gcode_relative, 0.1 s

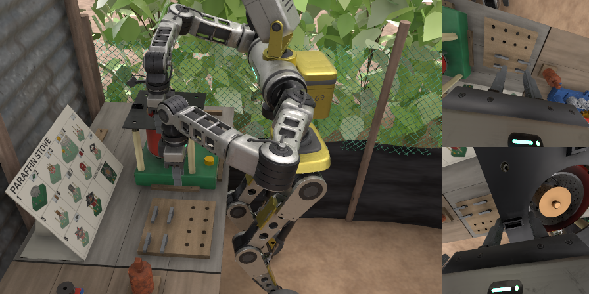R 412 50 240, 1 0 -100, -20 -98 0, 52. L 370 289 226, 0 0 -100, 18 98 0, 34. Base. Camera 363 1114 947, -10 -79 -60, -99 13 0

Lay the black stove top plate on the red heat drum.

T1 G91 G1 X0.5 Y-0.1 Z-4.8 A-0.3 B0.2 C0.0 S44.0
